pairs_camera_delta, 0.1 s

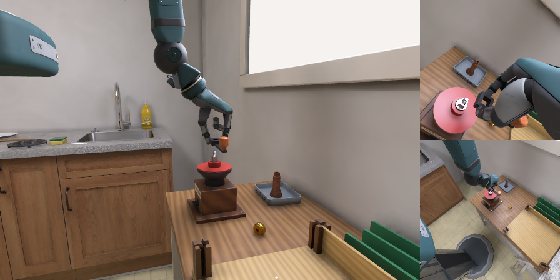R 16 -2 653, -1 95 31, 97 -6 22, 11, tips 15 29 124, 17 64 125, 7 45 63. Base. Camera 1189, -1 -98 -19

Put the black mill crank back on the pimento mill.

position x=-3 y=-13 z=+21 rotation rx=+0.0 ry=-2.5 rz=-0.4 grip=-11 thumb thumb_x=+3 thumb_y=+30 thumb_z=-12 index index_x=+4 index_y=-29 index_z=-13 middle middle_x=+0 middle_y=+0 middle_z=+0 | base forward=+0 left=+0 turn_left=+0.0
